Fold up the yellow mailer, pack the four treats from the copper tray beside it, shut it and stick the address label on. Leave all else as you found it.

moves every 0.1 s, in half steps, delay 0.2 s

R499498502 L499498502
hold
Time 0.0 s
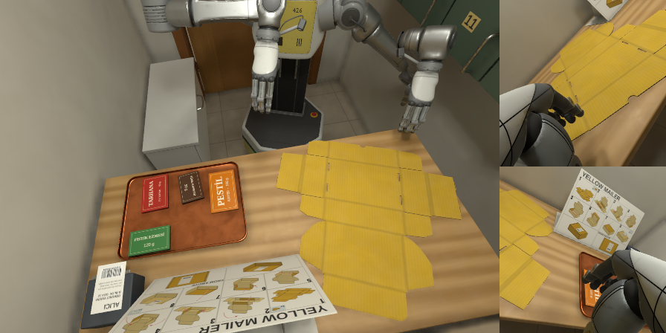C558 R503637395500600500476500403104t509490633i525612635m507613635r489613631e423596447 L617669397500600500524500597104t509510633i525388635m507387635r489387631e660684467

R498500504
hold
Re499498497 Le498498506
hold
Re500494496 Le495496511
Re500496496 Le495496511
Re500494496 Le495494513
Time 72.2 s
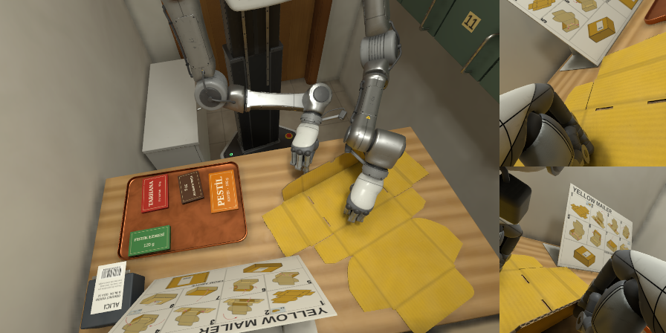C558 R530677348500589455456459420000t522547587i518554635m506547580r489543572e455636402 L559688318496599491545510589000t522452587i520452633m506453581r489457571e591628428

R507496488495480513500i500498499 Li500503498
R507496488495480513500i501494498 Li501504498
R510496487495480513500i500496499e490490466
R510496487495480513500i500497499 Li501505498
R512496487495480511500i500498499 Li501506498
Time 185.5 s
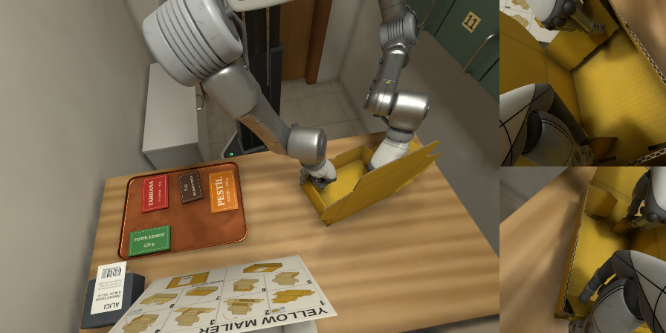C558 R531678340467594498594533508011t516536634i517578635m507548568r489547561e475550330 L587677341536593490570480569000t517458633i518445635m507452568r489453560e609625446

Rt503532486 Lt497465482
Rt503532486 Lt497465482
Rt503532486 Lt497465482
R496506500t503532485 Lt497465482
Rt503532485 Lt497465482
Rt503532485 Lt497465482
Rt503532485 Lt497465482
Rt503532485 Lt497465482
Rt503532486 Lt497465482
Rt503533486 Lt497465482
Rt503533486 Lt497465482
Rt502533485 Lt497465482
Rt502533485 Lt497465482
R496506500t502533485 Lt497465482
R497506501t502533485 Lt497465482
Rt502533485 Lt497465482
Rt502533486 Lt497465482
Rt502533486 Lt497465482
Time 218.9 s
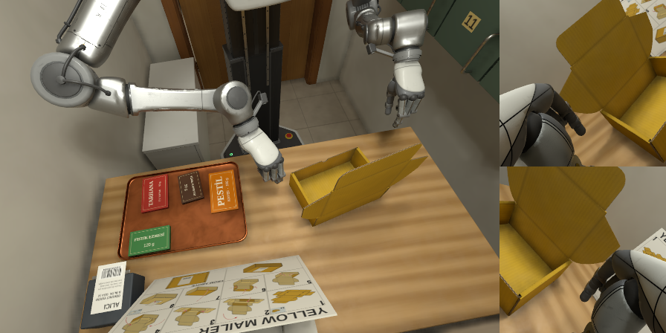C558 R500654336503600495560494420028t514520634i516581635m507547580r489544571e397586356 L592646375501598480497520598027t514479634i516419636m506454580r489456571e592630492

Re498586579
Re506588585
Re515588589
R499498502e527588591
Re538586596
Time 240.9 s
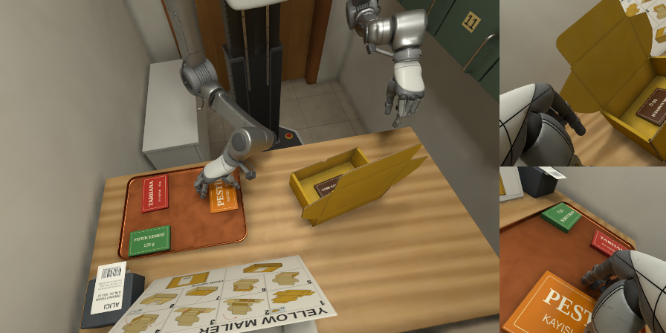C558 R459688339498600491401497486104t509490633i525611635m507612636r488613632e444639425 L592646375501598480496520598027t514479634i516419636m506454580r489456571e592630492

Ri500496500m500495500r500496500
Ri500495500r500496500
Ri500495500m500495500r500496500
Ri500496500m500495500r500496500
Ri500496500m500495500r500496500
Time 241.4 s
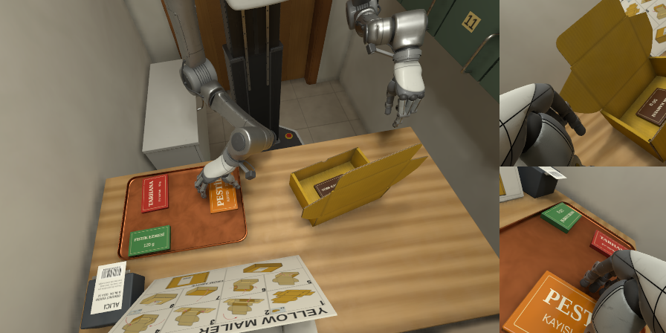C558 R459688339498600491401497486098t509490633i525603636m507605635r489606632e443639425 L592646375501598480496520598027t514479634i516419636m506454580r489456571e592630492

Ri500495500m500495500r500496500
Rm500495500r500496500
Ri500496500m500495500r500496500
Ri500495500m500495500r500496500
Rm500495500r500496500
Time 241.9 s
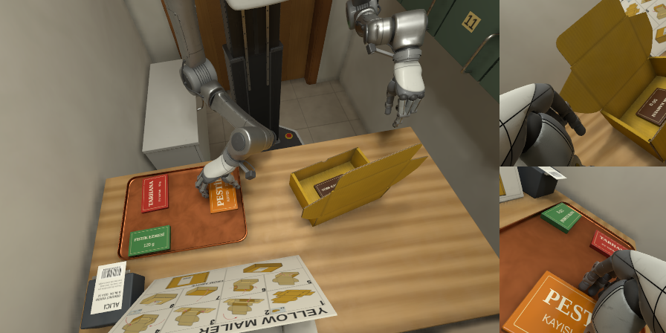C558 R459688339498600491401497486091t509490633i525596635m507598635r489599632e443639425 L592646375501598480496520598027t514479634i516419636m506454580r489456571e592630492

Ri500501500m500495500r500496500
Rm500495500r500495500
Rt500508502i500497500m500499500r500494500
Rt500516504i500492500m500497500r500495500
Rt501525504i499488499m500495499r500498500
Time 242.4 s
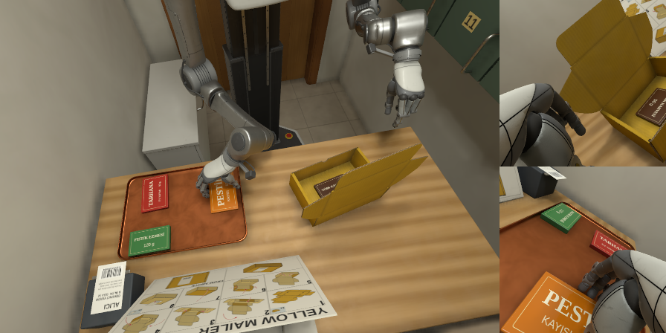C558 R459687339498600491401497486089t509489633i525595636m507593635r489593632e443639425 L592646375501598480496520598027t514479634i516419636m506454580r489456571e592630492

Rt500525504i499489500m500494499r500498500
Rt500523503r500497500
R498494499t500522503
R498482499t500522503
R508452501500494500500t500521503m500493499
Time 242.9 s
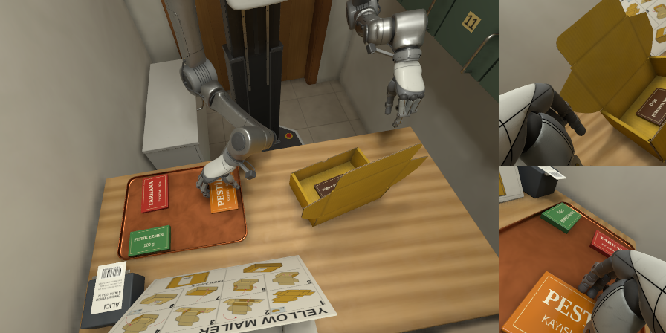C558 R459687339499600491401497486085t509492634i525593636m507594635r489593632e443639425 L592646375501598480496520598027t514479634i516419636m506454580r489456571e592630492

R518420503500486500500t500519501i500491499r500497500
R530406501500478500500t500519501i500489499m500493499r500497500e493500486
R536414502500472500500t500519501e489500480
R539436501500466500500t500518501m499492499r500497499e486498481
R539454499500462500500t500518502r500497499
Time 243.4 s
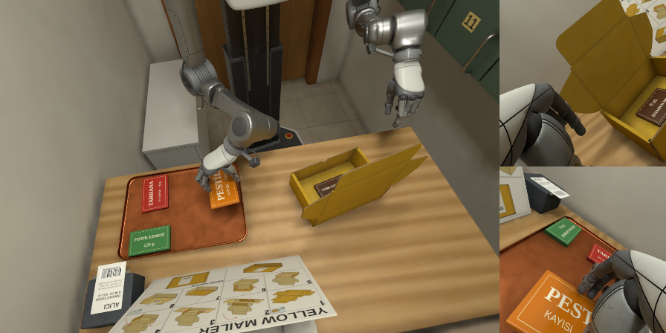C558 R464671339499600490403497474078t510498635i525591636m507594635r489588632e442639423 L592646375501598480496520598027t514479634i516419636m506454580r489456571e592630492

R539468499502462501500t500518502
R539476501503462499500t500518502
R539482501501462498500t500519502r500501501
R538484498501462498500t500519501i499489499e476496486
R537486500501462498500t500519501e475496481
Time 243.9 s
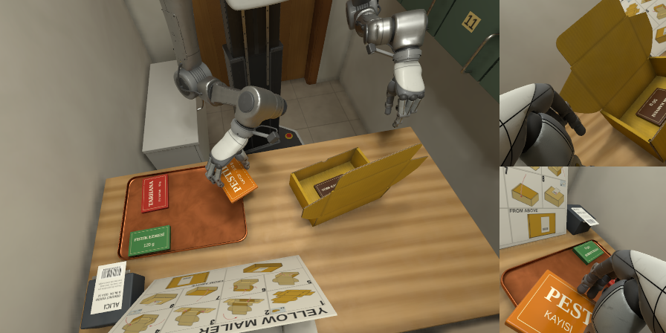C558 R474661339502600492418497443078t510498635i525591636m507594635r489585631e438638420 L592646375501598480497520598027t514479634i516419636m506454580r489456571e592630492

R535488499501462498500t500519501
R538490498501462498500t500518502m500492499
R538490498498462499500t500518502
R539490501499462497500t500519502
R539492501501462498500t500519502
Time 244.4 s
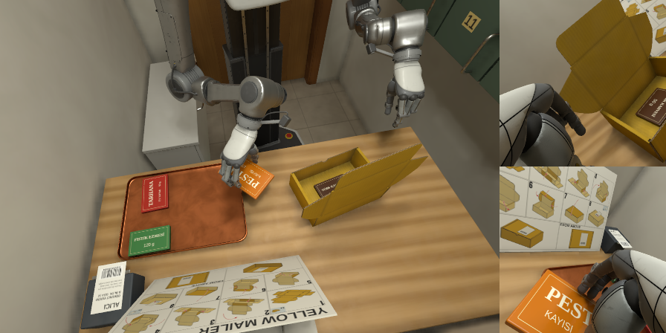C558 R485658338505600494442498419078t510498635i525591636m506594635r489586632e433637415 L592646375501598480496520598027t514479634i516419636m506454580r489456571e592630492

R541492500501462498500t500519502e484492472
R544492499501464498500t500519501e483492467
R548492500501464498500t500519501
R550492499501462498500t500519501
R556494499501462498500t500519502
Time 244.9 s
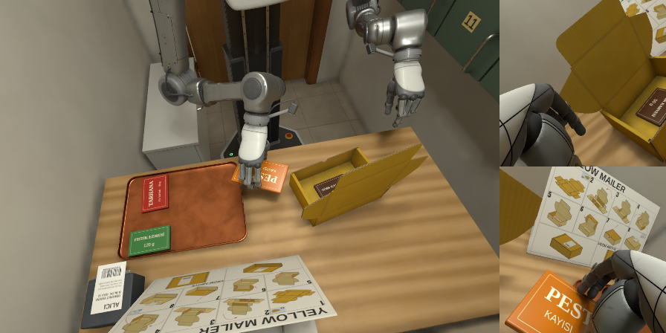C558 R496657338507600496473498404078t510498635i525591636m506594635r489586632e429636408 L592646375501598480496520598027t514479634i516419636m506454580r489456571e592630492

R563494500501462498500t500519502
R577496501500462500500t500519502e520492456
R590498502501464498500t500519502e535492452
R600502504501468498500t500519502e551494456
R606504505501472498500t500519501e562494460
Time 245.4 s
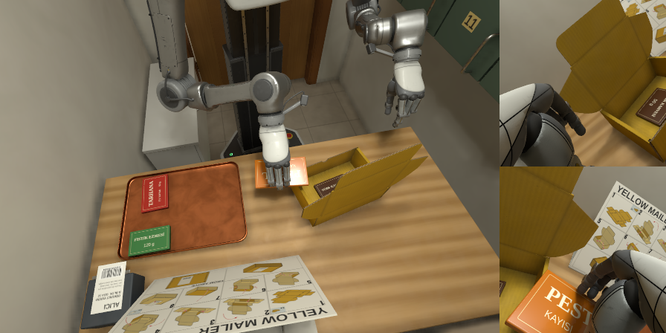C558 R514656338507600499507499400078t510498635i525591636m506594635r489586632e434634398 L592646375501598480496520598027t514479634i516419636m506454580r489456571e592630492

R609504504499474497500t500519501e569492464
R608508505499476497500t500519501e566486456
R604522504501480498500t500519502e556478443
R595536500501484498500t500519502e556478454
R564532498t500519502e541488480
